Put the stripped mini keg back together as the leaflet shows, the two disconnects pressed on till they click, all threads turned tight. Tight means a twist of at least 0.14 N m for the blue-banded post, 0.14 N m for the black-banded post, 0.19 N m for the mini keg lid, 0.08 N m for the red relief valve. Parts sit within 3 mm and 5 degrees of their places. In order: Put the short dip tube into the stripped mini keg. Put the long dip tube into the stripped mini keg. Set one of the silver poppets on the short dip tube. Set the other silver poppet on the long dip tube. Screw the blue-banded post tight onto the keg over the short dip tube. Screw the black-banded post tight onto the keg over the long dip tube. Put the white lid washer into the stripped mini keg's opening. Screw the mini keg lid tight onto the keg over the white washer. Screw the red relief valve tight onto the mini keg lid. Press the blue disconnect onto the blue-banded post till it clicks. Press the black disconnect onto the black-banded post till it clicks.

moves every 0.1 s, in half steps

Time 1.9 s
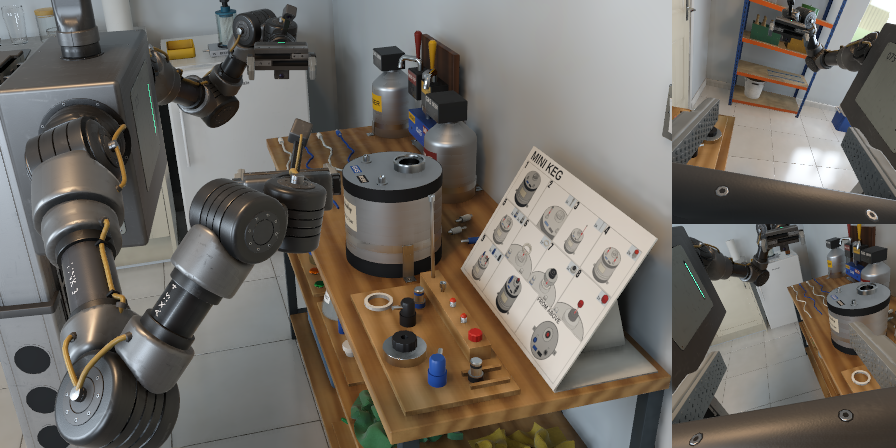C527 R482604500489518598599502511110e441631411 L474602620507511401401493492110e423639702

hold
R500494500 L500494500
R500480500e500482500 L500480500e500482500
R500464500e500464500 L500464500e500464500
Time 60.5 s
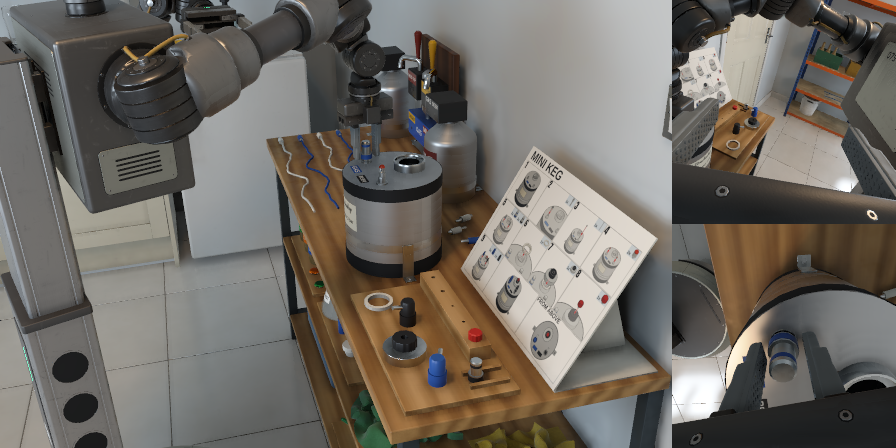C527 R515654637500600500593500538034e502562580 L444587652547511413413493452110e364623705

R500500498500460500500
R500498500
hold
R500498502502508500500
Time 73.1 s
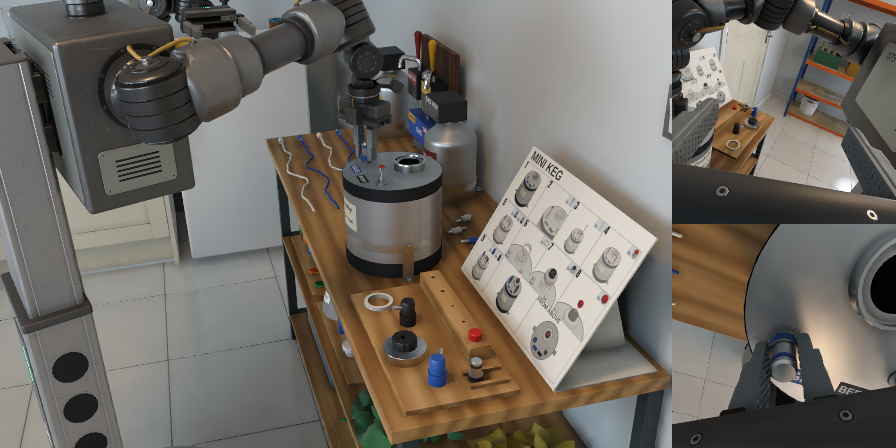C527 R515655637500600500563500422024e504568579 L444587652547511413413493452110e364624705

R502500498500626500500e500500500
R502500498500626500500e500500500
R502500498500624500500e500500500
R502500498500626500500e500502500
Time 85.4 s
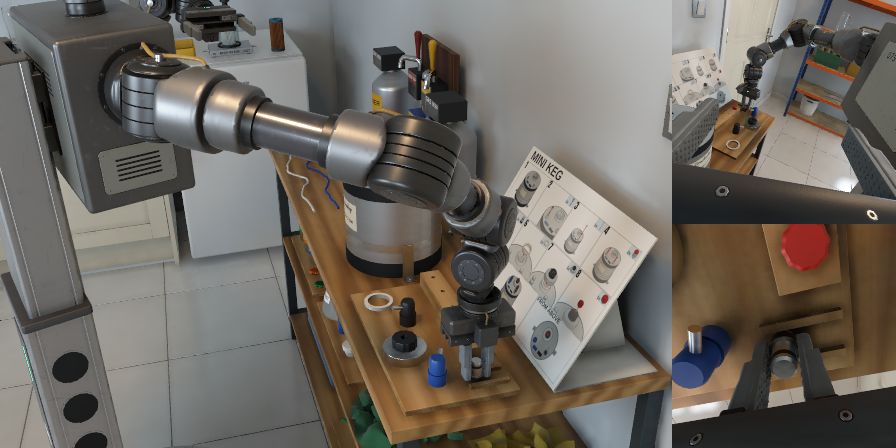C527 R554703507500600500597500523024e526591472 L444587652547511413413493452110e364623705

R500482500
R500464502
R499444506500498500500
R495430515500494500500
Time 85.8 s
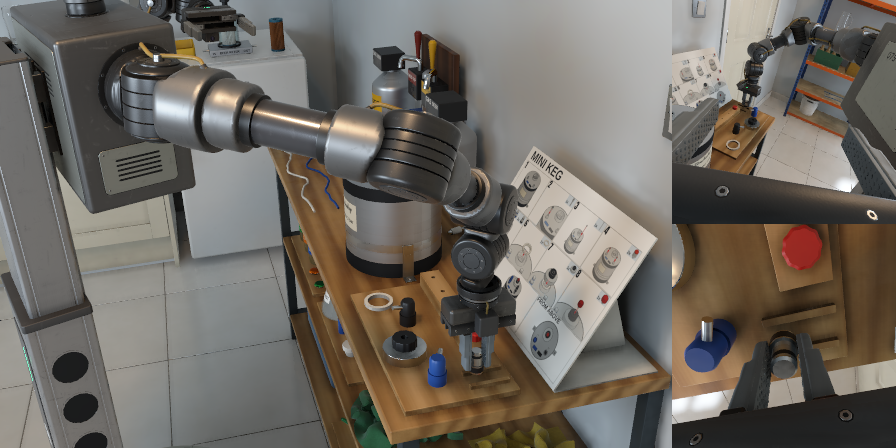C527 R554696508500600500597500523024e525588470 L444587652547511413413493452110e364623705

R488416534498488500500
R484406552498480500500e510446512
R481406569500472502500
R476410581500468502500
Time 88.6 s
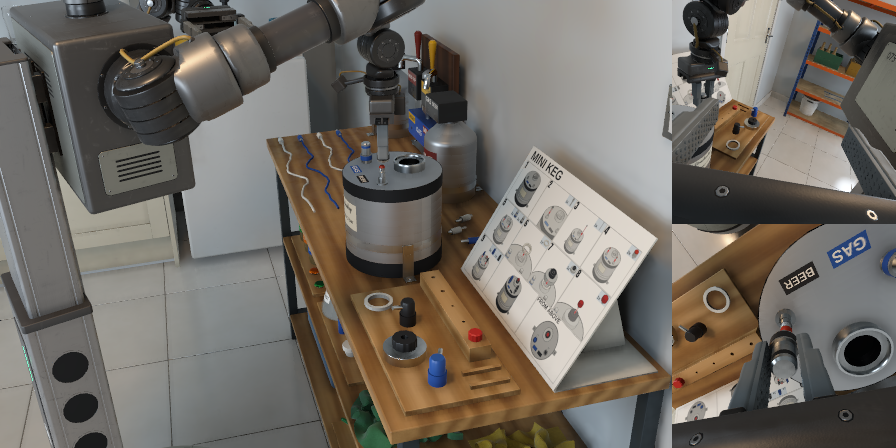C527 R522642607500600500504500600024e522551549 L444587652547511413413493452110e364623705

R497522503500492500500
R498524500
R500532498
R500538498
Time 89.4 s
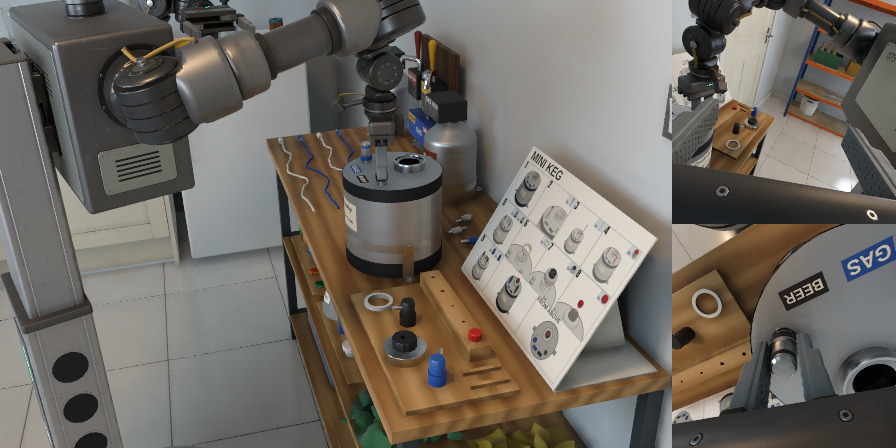C527 R522653607500600500500500600024e523558552 L444587652547511413413493452110e364623705

hold
hold
R502506500500524498500
R502506500500550498500
R502506500502580500500
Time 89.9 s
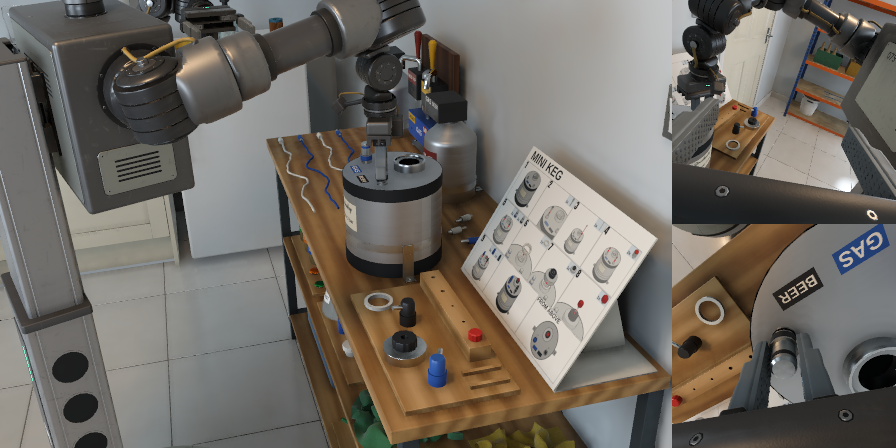C527 R522653607501600499517501599024e523559552 L444587652547511413413493452110e364623705

R502506500502600500500
R502504500500612500500e502508498
R502504500500616500500
R502504500500616498500e500500500
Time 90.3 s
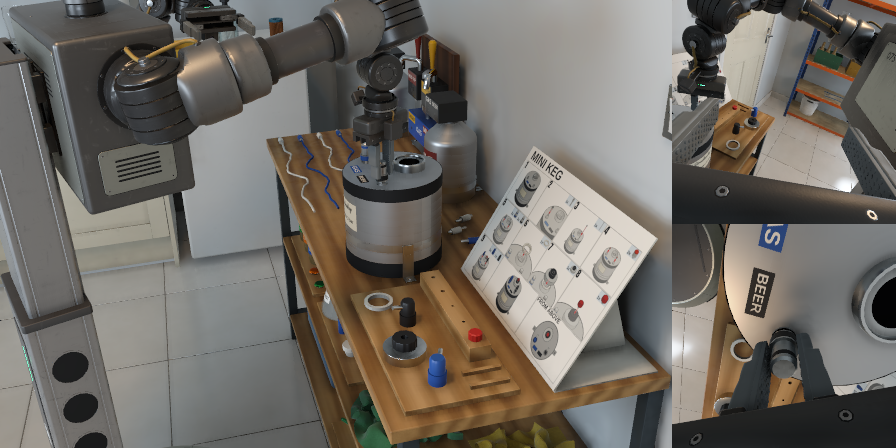C527 R522653607500600500580500560024e524562551 L444587652547511413413493452110e364623705

R502504500500616498500e500500502
R502504500500616500500e500500500
R502504500500616500500e500502500
R502504500500614498500e497496503
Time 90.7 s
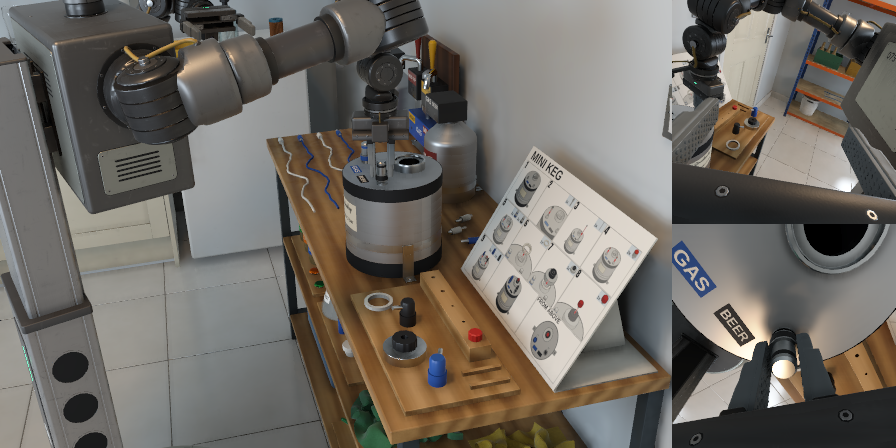C527 R522653607500600500600500491024e524562551 L444587652547511413413493452110e364623705

R502504500500614498500
R502504500500616500500e500502502
R502504500500616500500e500502502
R502502500500616500500e500502502
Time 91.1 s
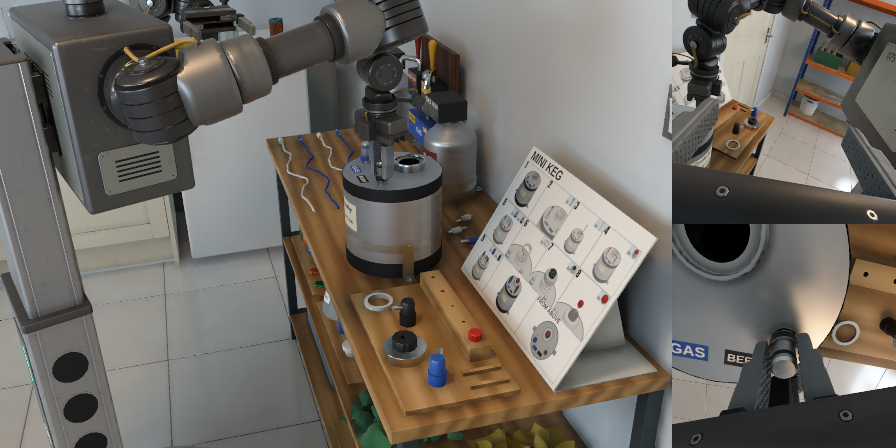C527 R522653607500600500562500421024e524562551 L444587652547511413413493452110e364623705

R502502500500616500500e500502502
R502502500500616500500e500502502
R502502500500614500500e500500502
R502502500500614500500e500502502
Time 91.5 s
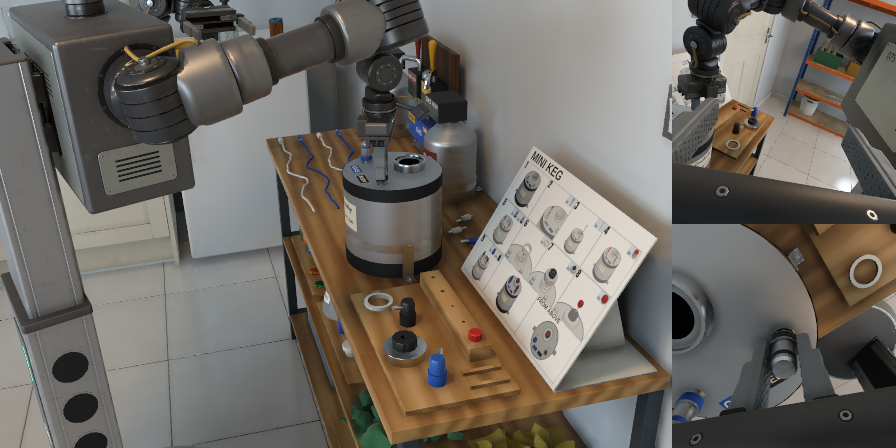C527 R522653607500600500483500401024e524562550 L444587652547511413413493452110e364623705

R502502500500614500500e497498505
R502502500500616500500
R502502500500616500500e500500502
R502502500500614500500
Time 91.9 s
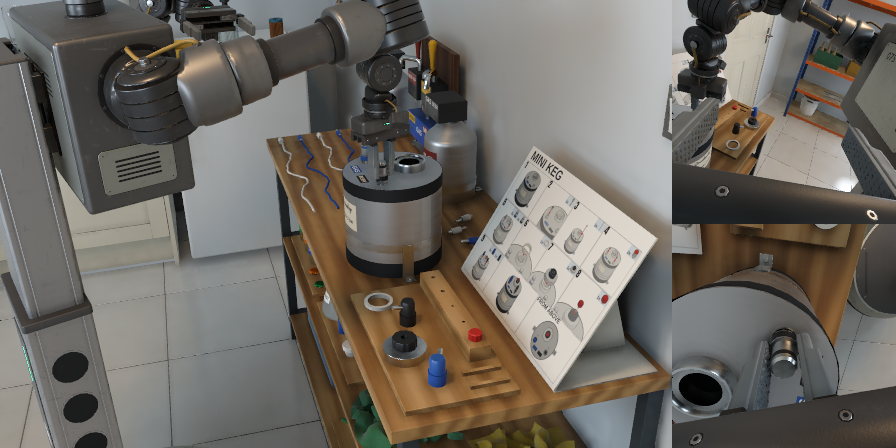C527 R522653607500600500416500446024e524562550 L444587652547511413413493452110e364623705

R502502500500614500500e497496503
R502500500500616500500
R502500500500612500500e498494502
R502500500500598500500
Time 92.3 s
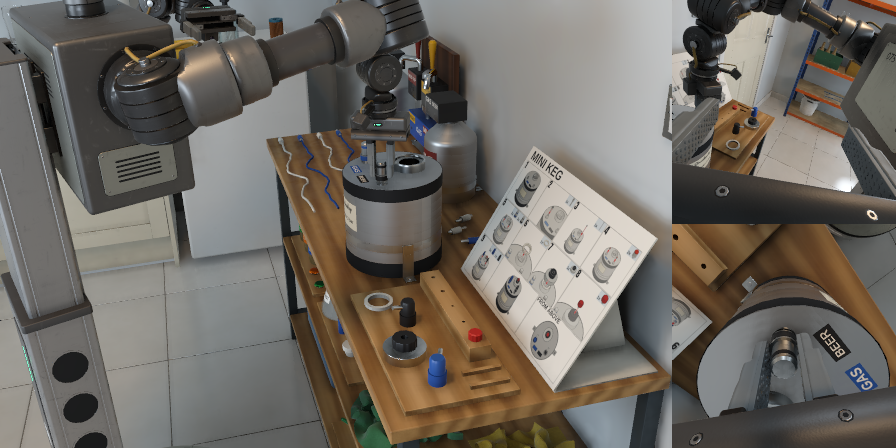C527 R522653607500600500406500534024e524562551 L444587652547511413413493452110e364623705

R502500500500574500500e500500502
R502500500500542500500
hold
hold
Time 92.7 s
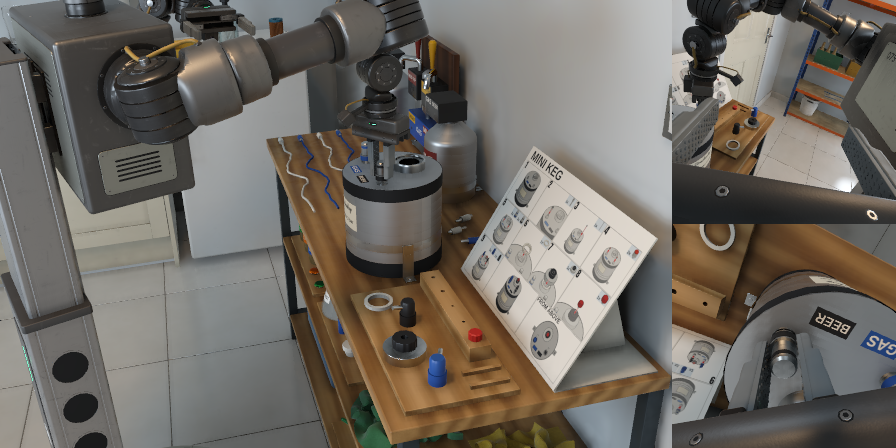C527 R522653607500600500424500564024e524562551 L444587652547511413413493452110e364623705

R502500500500500500500
R502500500500500500510
hold
hold
hold
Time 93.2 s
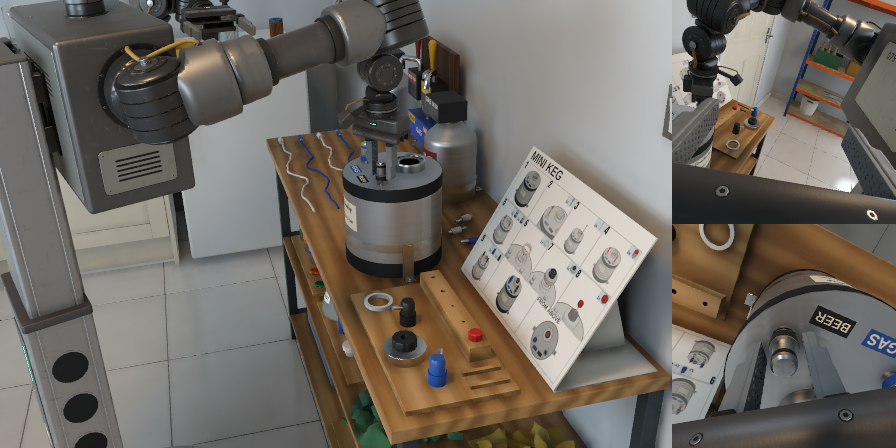C527 R522653607500600500424500565034e524562551 L444587652547511413413493452110e364623705

R500500500500492500500
R500500500500450500500
R498500498500404500500
R500498500500380500500e490472506
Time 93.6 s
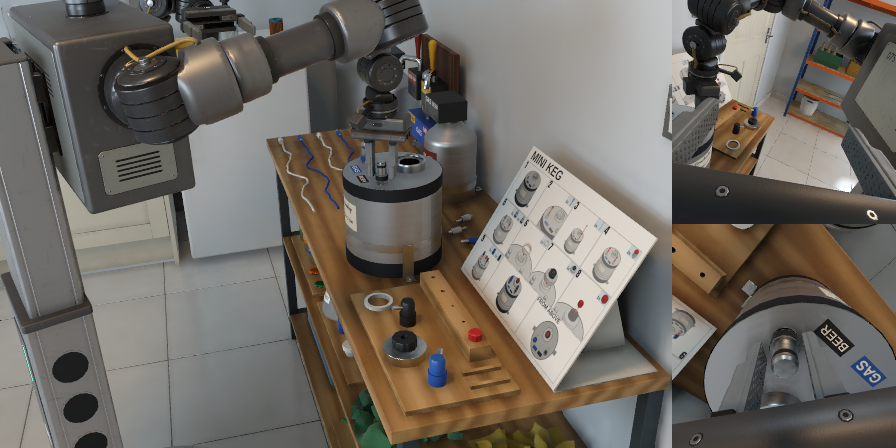C527 R522653607500600500403500524034e524561551 L444587652547511413413493452110e364623705

R500500500500378500500
R500500500500376500500
R498500498500376500500e488470508
R500498498500376500500
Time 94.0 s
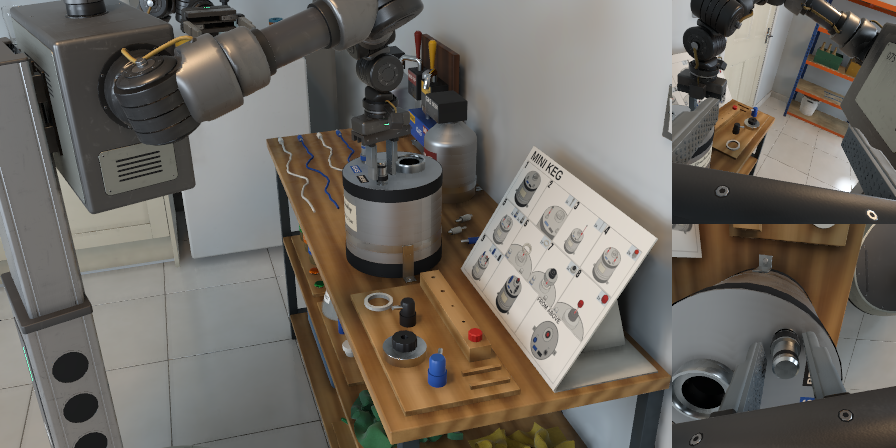C527 R522653607500600500421500439034e521555553 L444587652547511413413493452110e364623705

R500498500500376500500
R500500500500378500500
R500500500500376500500e495492503
R500500500500378500500e500500500
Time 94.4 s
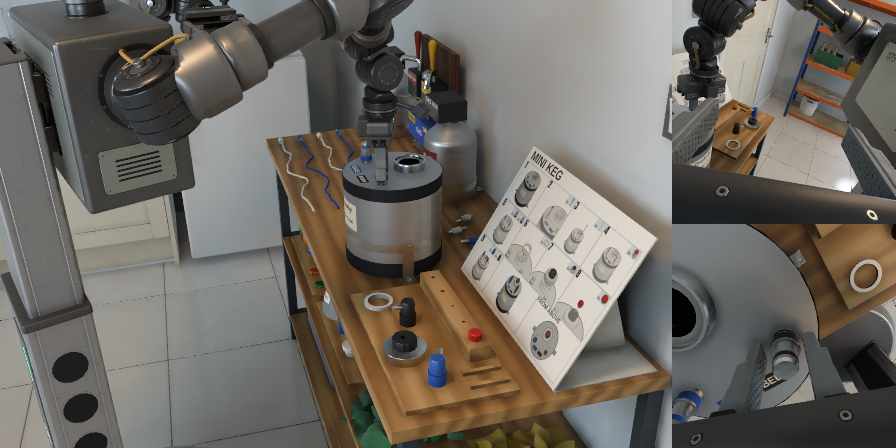C527 R522653607500600500498500400034e519551554 L444587652547511413413493452110e364623705

R500500500500378500500e502504498
R500498498500376500500
R500500498500376500500e500500498
R500498500500374500500e500500500
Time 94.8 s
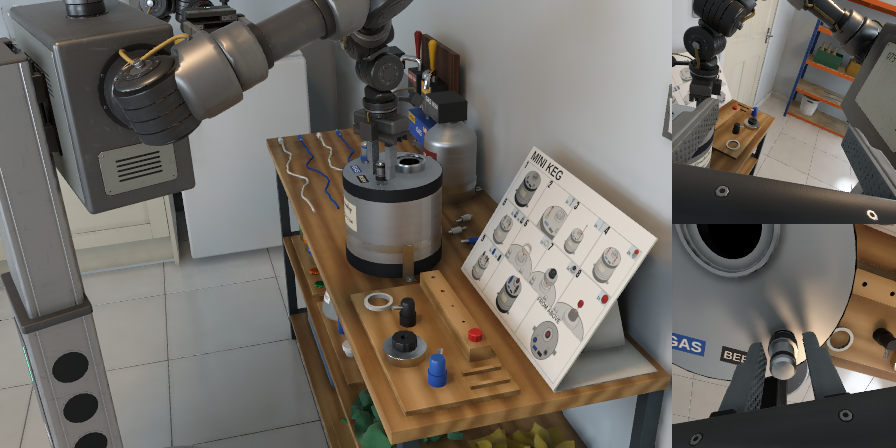C527 R522653607501600500577500436034e519550554 L444587652547511413413493452110e364623705

R500500500500376502500e502504500
R500500500500376500500e502504498
R498502500500378500500
R500500500500378500500e500500500
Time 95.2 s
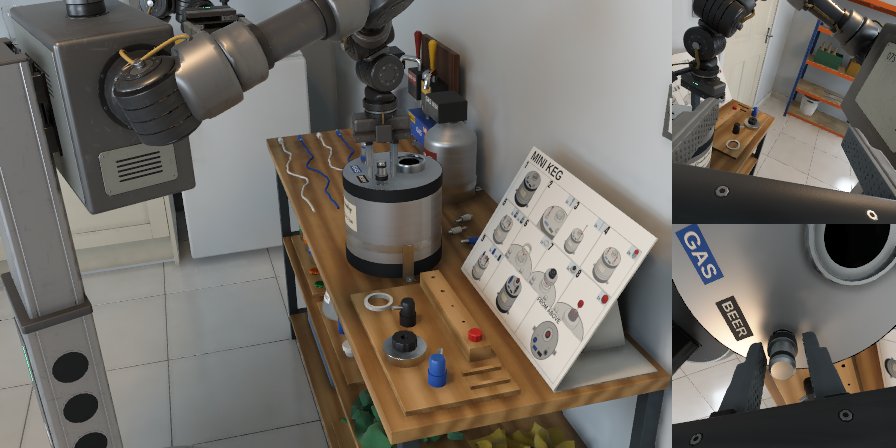C527 R522653607500600500600500508034e519551554 L444587652547511413413493452110e364623705

R500498500500380500500
R500500498500400500500e505508497
R500498500500426500466
R500500500500460502500
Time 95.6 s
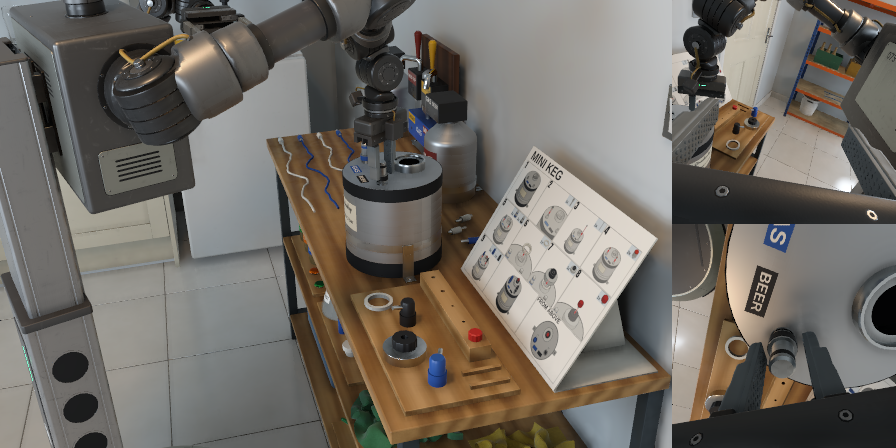C527 R522653607500600500566500575034e519551554 L444587652547511413413493452110e364623705

R500500500500486500500
hold
hold
hold
R502500502500508500500
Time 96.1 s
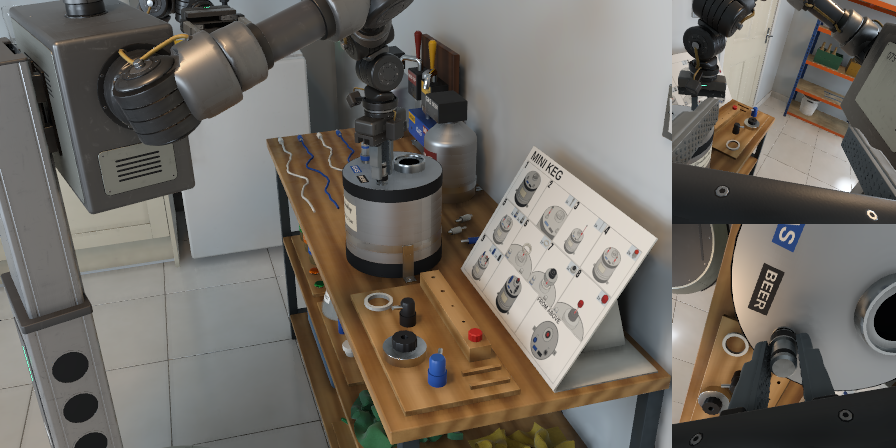C527 R522653607500600500564500577024e519551554 L444587652547511413413493452110e364623705

R502500502500550500500
R502500502500596500500
R502500502500618498500
R502500502500624498500
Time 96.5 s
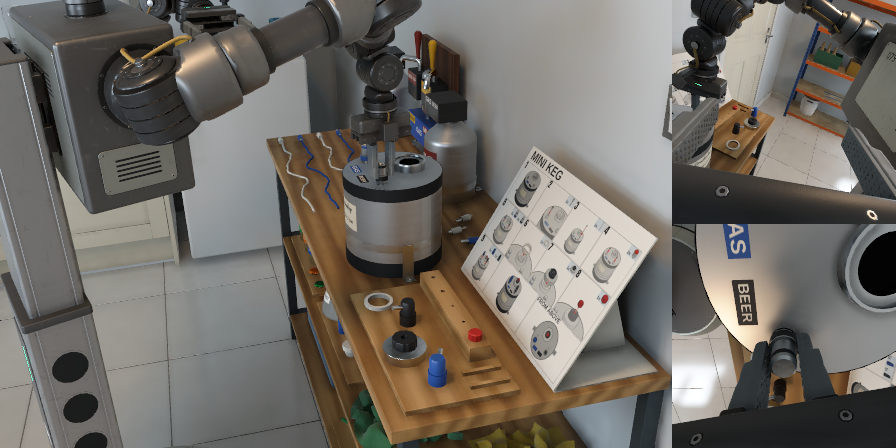C527 R522653607500600499595500531024e521555553 L444587652547511413413493452110e364623705

R502500502502624498500
R502500502502626498500
R502500502500626498500
R503500503500624498500e508522493
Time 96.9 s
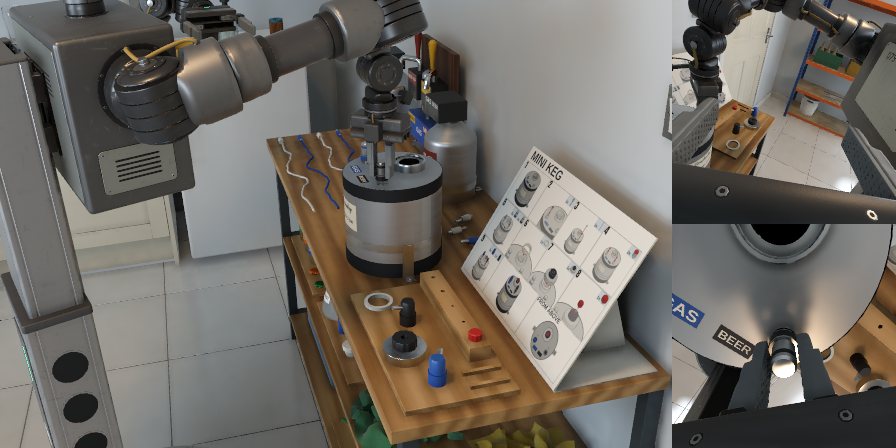C527 R522653607500600500589500455024e524561551 L444587652547511413413493452110e364623705

R503500503500624498500e500502500
R503500503500626498500
R504500501500626498500e500498500
R504500501500626500500e500498500
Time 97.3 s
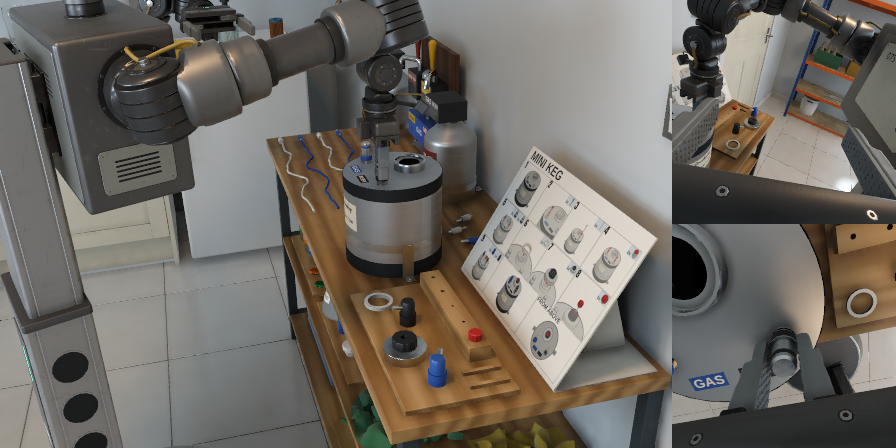C527 R521653607500600500511500401024e524562550 L444587652547511413413493452110e364623705

R504500501500624498500e497494503
R504500501500626498500e500500500
R504500501500626500500e500498500
R504500501500626500500e500500500
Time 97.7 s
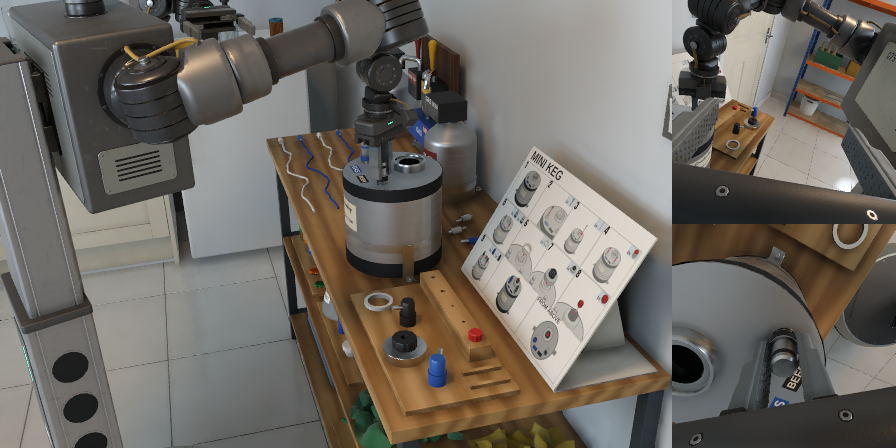C527 R521653607500600500438500421024e524562551 L444587652547511413413493452110e364623705

R504500499500626500500e497496503
R502500498500624500500
R502500498498624500500e500500500
R502500498500622500500e500500502
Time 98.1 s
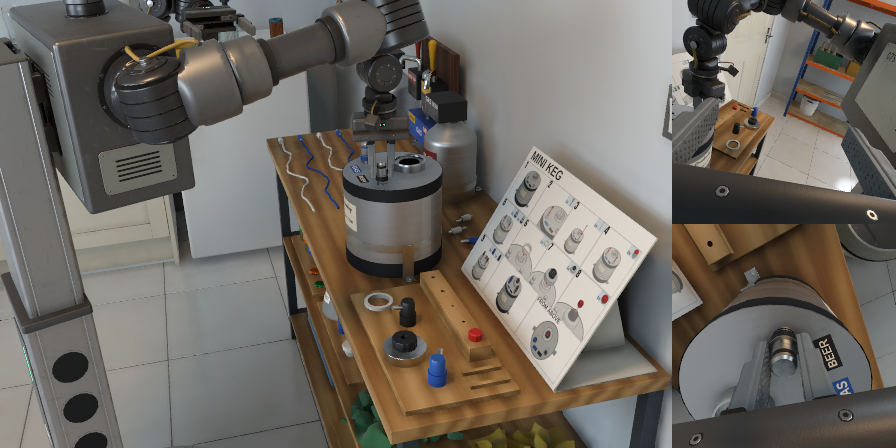C527 R522653607500600500401500511024e524562550 L444587652547511413413493452110e364623705

R502500498500604500500e497494503
R502500498500580500500
R502500498500546500500
hold
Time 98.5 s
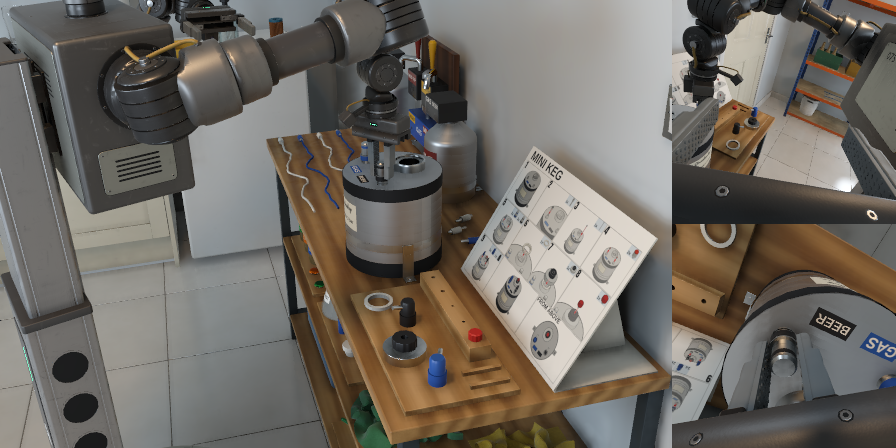C527 R522653607500600500423500564024e524562550 L444587652547511413413493452110e364623705

hold
hold
R502500500500500500510
hold
hold
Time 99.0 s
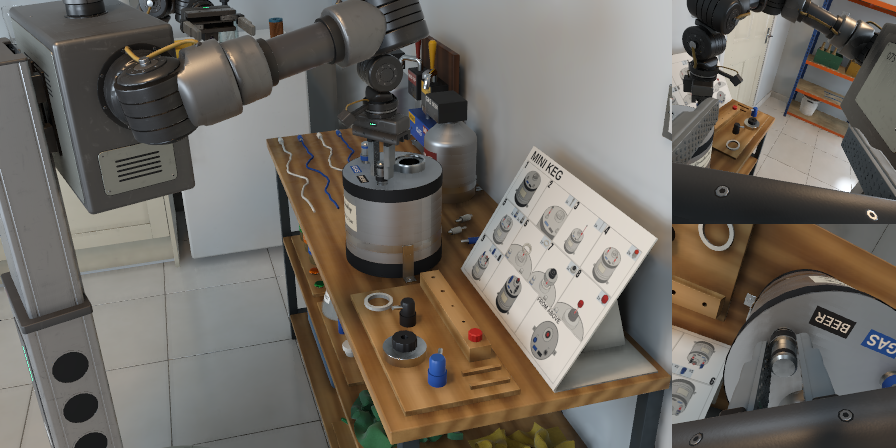C527 R522653607500600500424500565029e524563550 L444587652547511413413493452110e364623705

hold
R498500500500472500500
R498500500500424500500e492478507
R498498500500390500500
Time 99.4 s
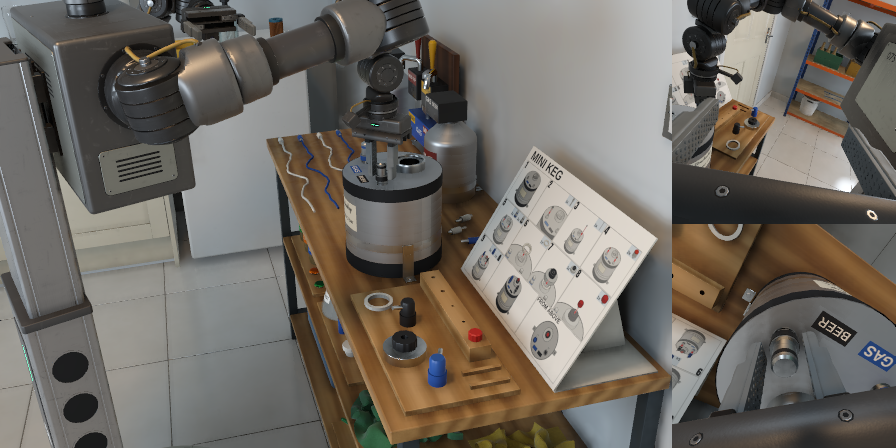C527 R522653607500600500410500544034e524561551 L444587652547511413413493452110e364623705

R500498500500380500500
R500500500500376500500
R500500498500376500500e488472510
R500500498500376500500
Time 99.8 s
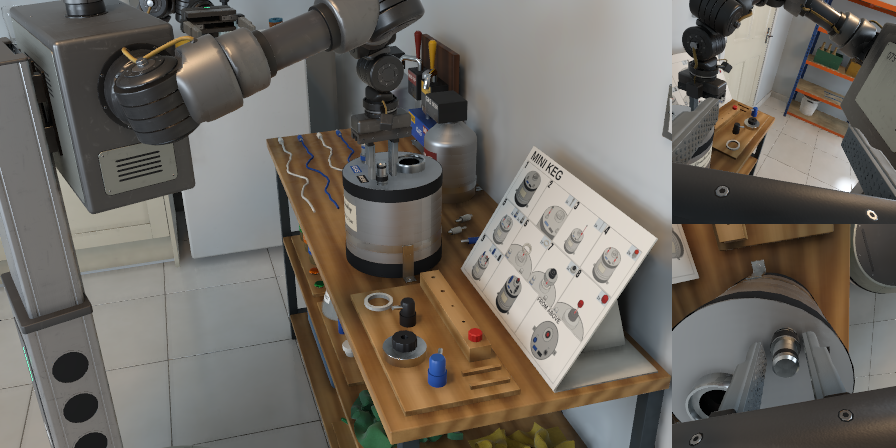C527 R522653607500600500409500459034e521555553 L444587652547511413413493452110e364623705

R500498500500376500500e483466511
R500498500500376500500e490482506
R500500500500374500500
R500502500500376500500e500500498
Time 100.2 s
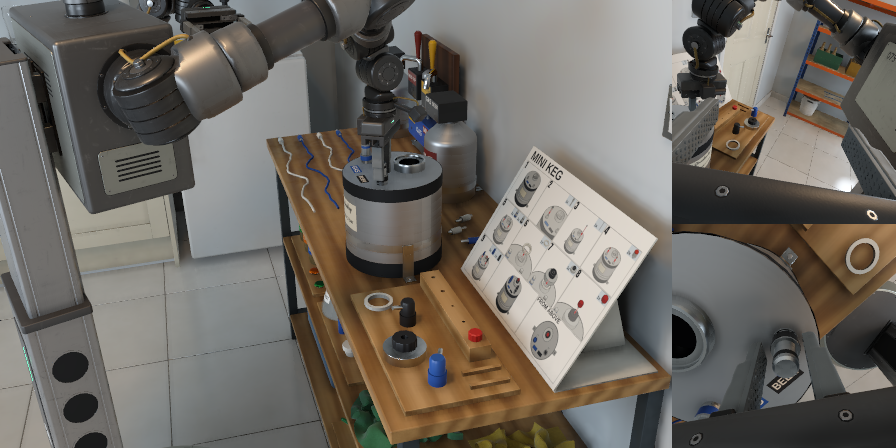C527 R522653607500600499476500403034e519551554 L444587652547511413413493452110e364623705

R500500498500378500500e500498498
R500500498500376502500e503502497
R500498500500376500500e503502497
R498500500500378500500
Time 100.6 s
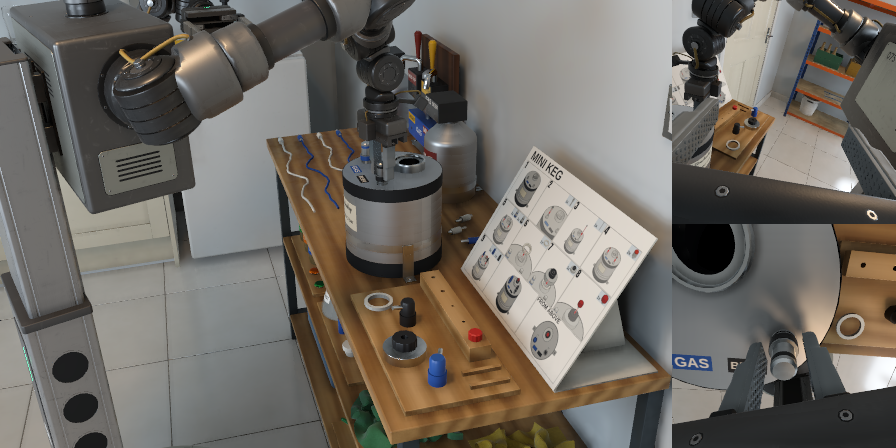C527 R522653607500600500552500414034e519551554 L444587652547511413413493452110e364623705

R498500500500376500500e500500500
R500500500500376500500e502504498
R500500500500376502500e500500500
R502500500500376502500e500500500
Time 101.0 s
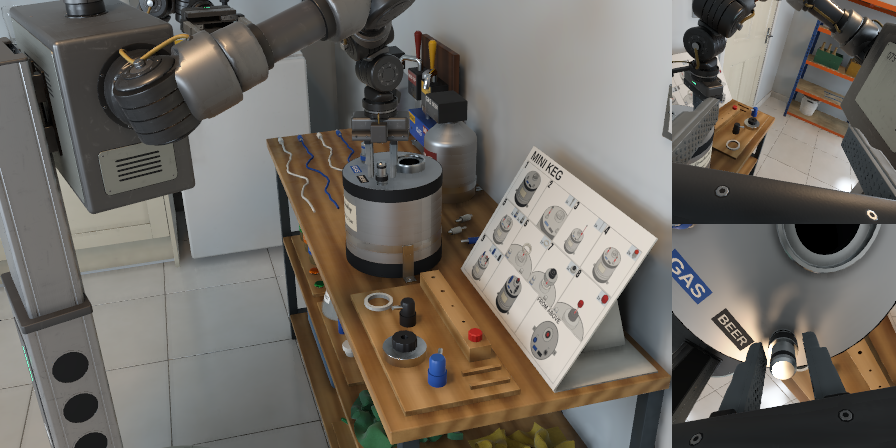C527 R522653607501600500599499486034e519551554 L444587652547511413413493452110e364623705

R500500500500374500500e502504498
R500500500500390500500e503504497
R500498500500414500500
R500500498500444500466
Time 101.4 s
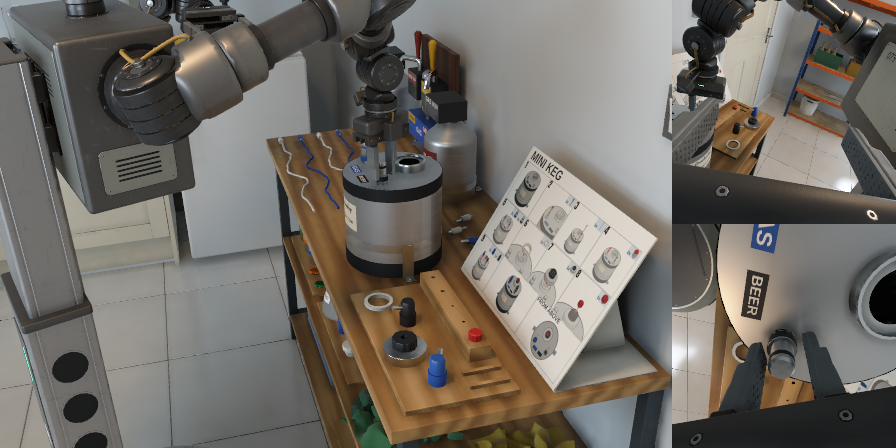C527 R522653608500600500573500569034e519551554 L444587652547511413413493452110e364623705

R498500498500474500500
R498500500
hold
hold
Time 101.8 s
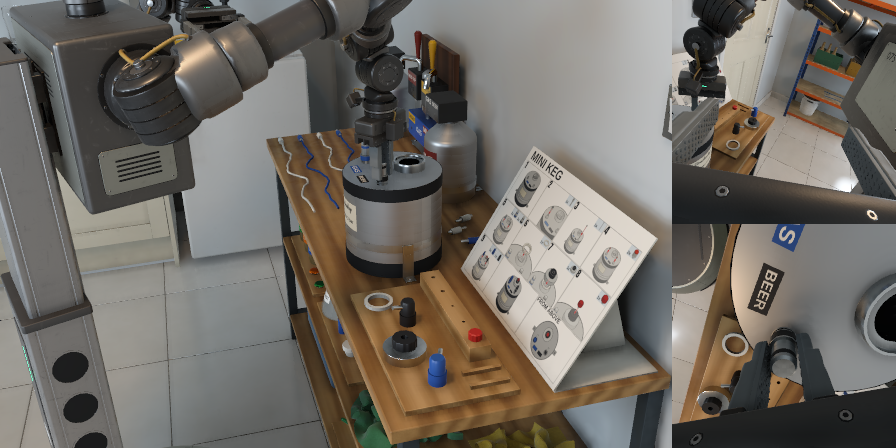C527 R522653607500600499564500577024e519550555 L444587652547511413413493452110e364623705

hold
R502500502500528500500
R502500502502574500500
R502500502502610500500
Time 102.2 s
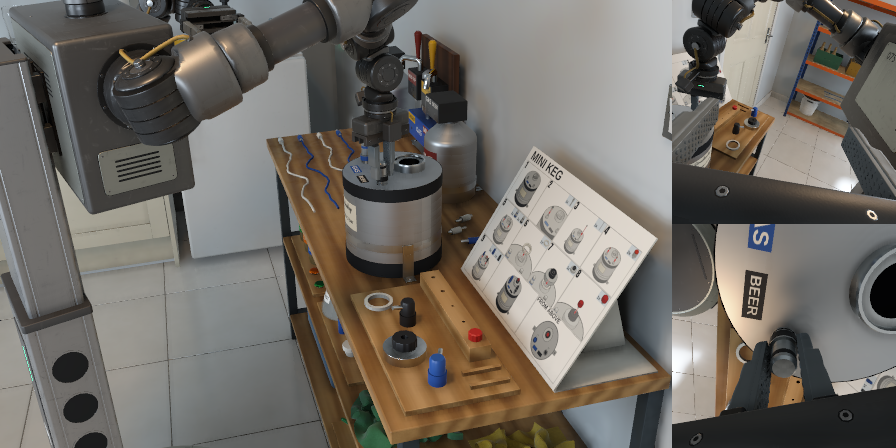C527 R522653607500600500586500551024e520552554 L444587652547511413413493452110e364623705

R502500502500624500500
R502500502500624498500
R502500502500624498500
R502500502500624498500
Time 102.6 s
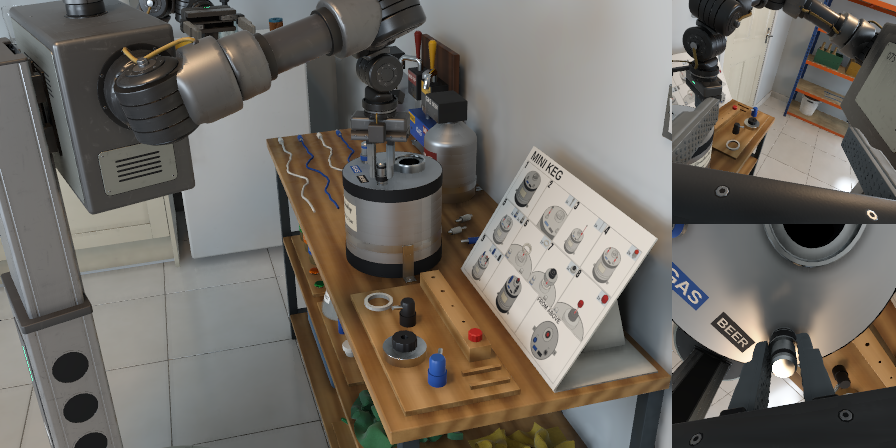C527 R522653607500600499594500465024e523558552 L444587652547511413413493452110e364623705

R503500503500624498500e507522495
R503500503500624498500
R503500503500624498500e503506497
R504500501500624498500e500500500
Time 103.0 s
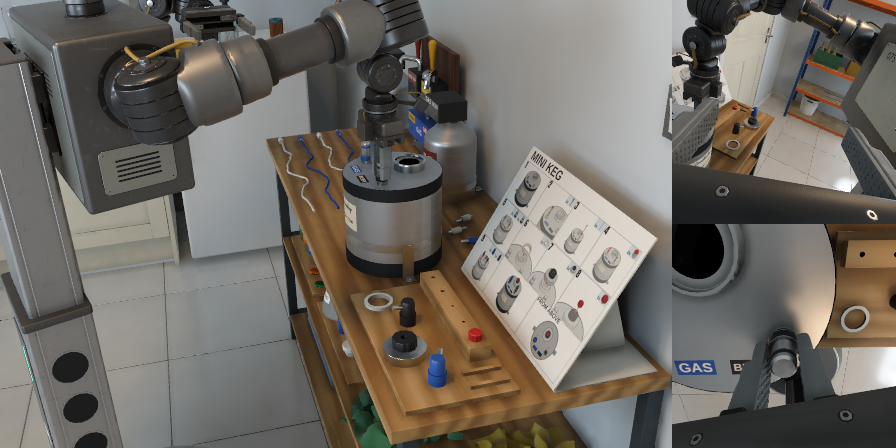C527 R521653607500600500533500406024e524562551 L444587652547511413413493452110e364623705

R504500501500624498500e497494503
R504500501500624498500
R504500501498624498500e500502502
R504500501500626500500e500500500
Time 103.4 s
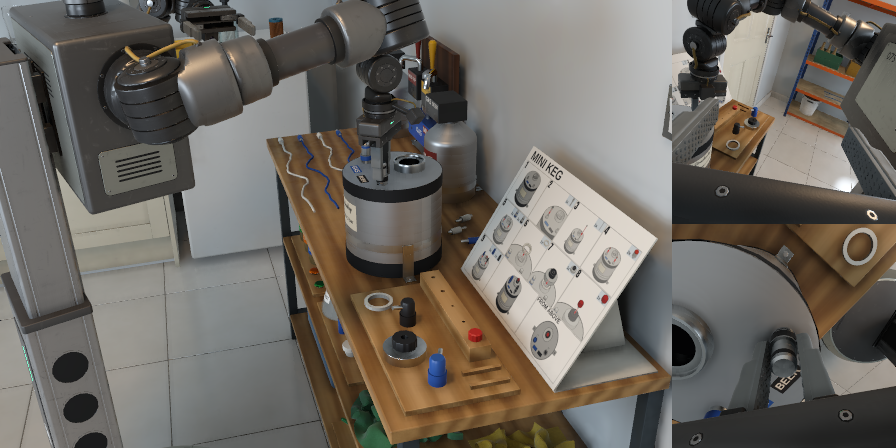C527 R521653607500600500457500410024e524563551 L444587652547511413413493452110e364623705

R504500501500624500500e497494503
R504500499498624500500e500500500
R504500499498626500500e500500500
R502500498500624500500e497494503
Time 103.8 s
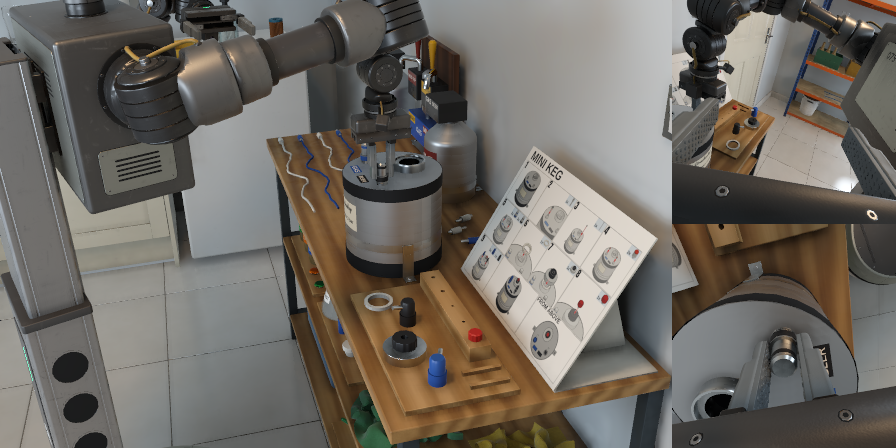C527 R522653607500600500401500488024e524563551 L444587652547511413413493452110e364623705

R502500498500624500500e497494503
R502500498500612500500
R502500498500592500500
R502500498500564500500e499504504
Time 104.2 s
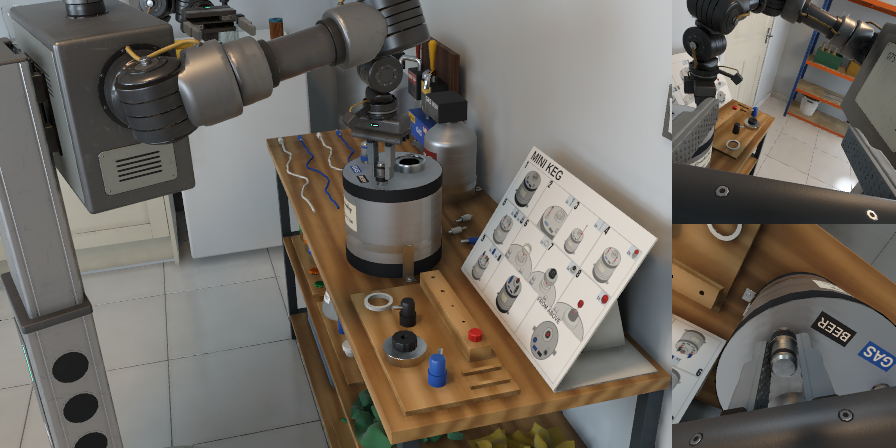C527 R522653607500600500415500553024e524564550 L444587652547511413413493452110e364623705

hold
R500500498500508500500
hold
hold
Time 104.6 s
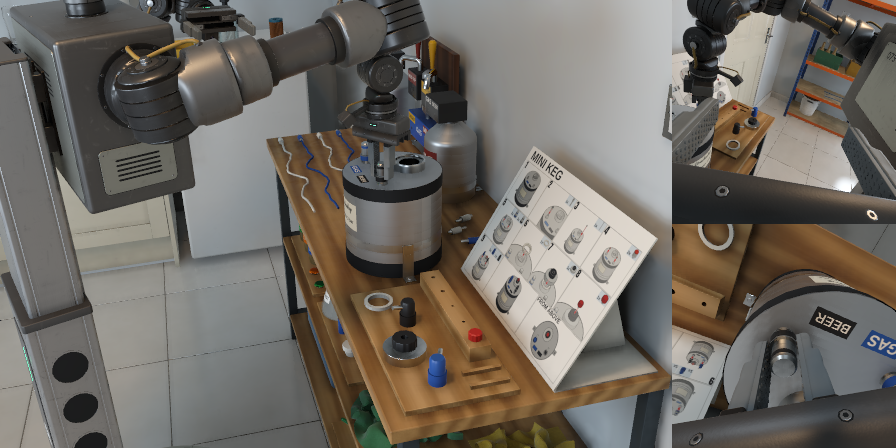C527 R522653607500600500424500565024e524563550 L444587652547511413413493452110e364623705

R500500498500500500510
hold
hold
hold
hold
